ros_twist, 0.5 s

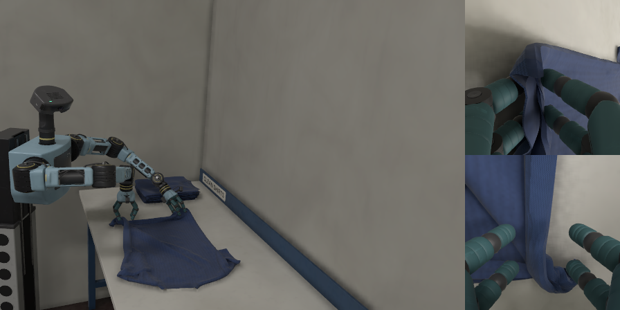R 366 110 888, 0 -1 -100, -95 -31 1, 44, tips 19 -30 131, 19 30 131, -19 30 131, -19 -30 131. L 618 295 843, 65 -45 -61, 24 -65 72, 0, tips 19 4 131, 19 -11 133, -19 -7 132, -19 5 131. Base. Camera 764 -1712 1750, 5 96 -27, 100 -2 9

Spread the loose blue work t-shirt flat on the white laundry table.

right_twist: {linear: {x: 0.004, y: 0.004, z: -0.007}, angular: {x: 0.00, y: -0.01, z: 0.04}}
right_gripper: {position: 0.044}
right_thumb: {thumb_x: 0.000, thumb_y: 0.000, thumb_z: 0.000}
right_index: {index_x: 0.000, index_y: 0.000, index_z: 0.000}
right_middle: {middle_x: 0.000, middle_y: 0.000, middle_z: 0.000}
right_ring: {ring_x: 0.000, ring_y: 0.000, ring_z: 0.000}
left_twist: {linear: {x: -0.001, y: -0.001, z: -0.001}, angular: {x: 0.00, y: 0.00, z: 0.00}}
left_gripper: {position: 0.000}
left_thumb: {thumb_x: 0.000, thumb_y: 0.000, thumb_z: 0.000}
left_index: {index_x: 0.000, index_y: 0.000, index_z: 0.000}
left_middle: {middle_x: 0.000, middle_y: 0.000, middle_z: 0.000}
left_ring: {ring_x: 0.000, ring_y: 0.000, ring_z: 0.000}
cmd_vel: {linear: {x: 0.000, y: 0.000}, angular: {z: 0.000}}
